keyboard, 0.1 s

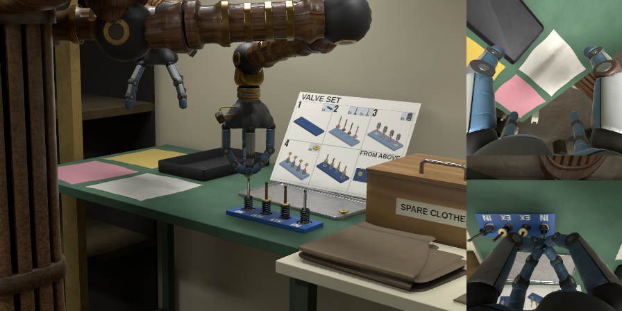R 40 414 1891, 0 100 -1, -6 1 100, 8, tips 0 -14 176, 16 -1 176, 0 13 175, -14 -1 176. L -228 283 2237, 0 100 0, 75 0 -66, 195, tips 0 110 179, 110 0 179, 0 -110 179, -110 0 179. Base. Camera 1377, 0 20 98, 100 0 0

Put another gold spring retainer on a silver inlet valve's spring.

R> d1 x2
